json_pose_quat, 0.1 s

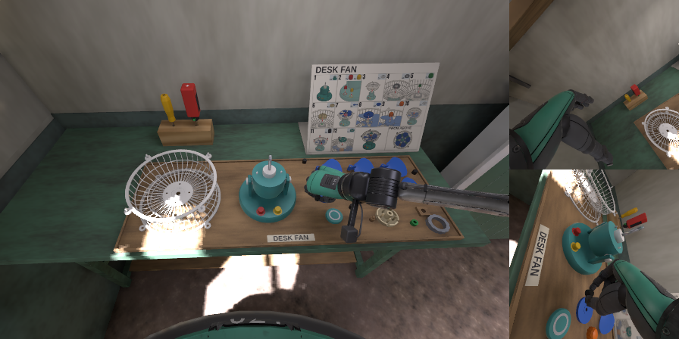R 429 -176 905, 32 -19 -93, 52 86 1, 3, tips 16 33 125, 16 59 126, 6 44 67, -10 42 60, -22 41 54. L 460 390 1487, 1 0 -100, -100 0 -1, 96, tips 15 12 123, 21 -106 124, 4 -106 125, -13 -107 122, -28 -104 102. Base. Head 0 49. Camera 88 0 1427, 64 0 -77, 0 -100 0
{"right": {"position": [0.429, -0.176, 0.905], "rotation": [0.183, 0.263, 0.946, -0.048], "gripper": 0.003, "thumb": [0.016, 0.033, 0.125], "index": [0.016, 0.059, 0.126], "middle": [0.006, 0.044, 0.067], "ring": [-0.010, 0.042, 0.060], "little": [-0.022, 0.041, 0.054]}, "left": {"position": [0.460, 0.390, 1.487], "rotation": [0.003, -0.707, 0.707, -0.004], "gripper": 0.096, "thumb": [0.015, 0.012, 0.123], "index": [0.021, -0.106, 0.124], "middle": [0.004, -0.106, 0.125], "ring": [-0.013, -0.107, 0.122], "little": [-0.028, -0.104, 0.102]}, "base": [0.000, 0.000, 0.000], "head": [0.000, 0.850]}

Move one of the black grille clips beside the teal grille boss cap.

{"right": {"position": [0.383, -0.181, 0.890], "rotation": [0.179, 0.326, 0.926, -0.061], "gripper": 0.000, "thumb": [0.017, 0.040, 0.123], "index": [0.017, 0.052, 0.124], "ring": [-0.010, 0.042, 0.059], "little": [-0.021, 0.041, 0.054]}, "left": {"position": [0.460, 0.391, 1.487]}, "head": [0.001, 0.849]}
